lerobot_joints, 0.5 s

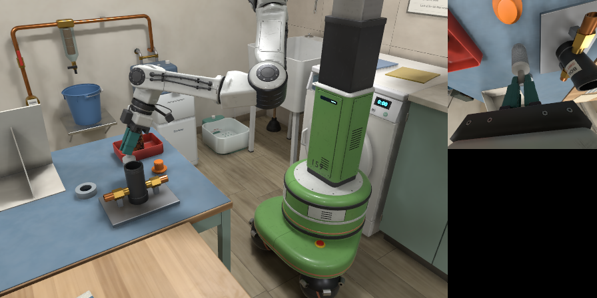R joints -60 59 95 107 -38 -75 -48, 831 -9 910, 47 -1 -88, 2 100 0, 13. Torso joints 515. Camera 1068 933 1415, -46 -75 -48, -85 53 -1
{"j1.pos": -59.9, "j2.pos": 59.2, "j3.pos": 95.0, "j4.pos": 107.3, "j5.pos": -38.2, "j6.pos": -75.4, "j7.pos": -48.3, "grip.pos": 14, "t1.pos": 515.0}

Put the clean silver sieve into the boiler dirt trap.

{"j1.pos": -59.5, "j2.pos": 61.0, "j3.pos": 93.6, "j4.pos": 108.7, "j5.pos": -40.1, "j6.pos": -77.1, "j7.pos": -49.3, "grip.pos": 0, "t1.pos": 515.1}
